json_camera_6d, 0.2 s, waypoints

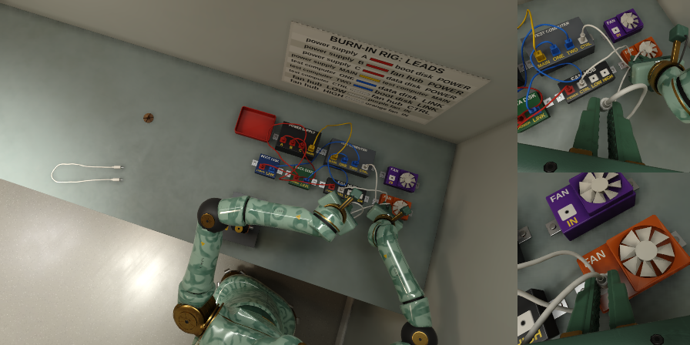R 463 124 1227, 37 -35 86, 81 58 -11, 10. L 259 96 998, 48 -13 87, 52 84 -16, 10. Base. Camera 1272, 1 -19 -98
{"right": {"position": [0.463, 0.124, 1.227], "rotation": [0.460, -0.734, -0.499, 0.806, 0.581, -0.111], "gripper": 0.010}, "left": {"position": [0.259, 0.096, 0.998], "rotation": [0.706, -0.527, -0.473, 0.520, 0.839, -0.160], "gripper": 0.010}, "base": [0.000, 0.000, 0.000]}

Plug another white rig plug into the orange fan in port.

{"right": {"position": [0.464, 0.126, 1.243], "rotation": [0.466, -0.742, -0.482, 0.807, 0.580, -0.114], "gripper": 0.000}, "left": {"position": [0.261, 0.095, 0.999], "rotation": [0.706, -0.528, -0.472, 0.520, 0.839, -0.160], "gripper": 0.000}, "base": [0.000, 0.000, 0.000]}
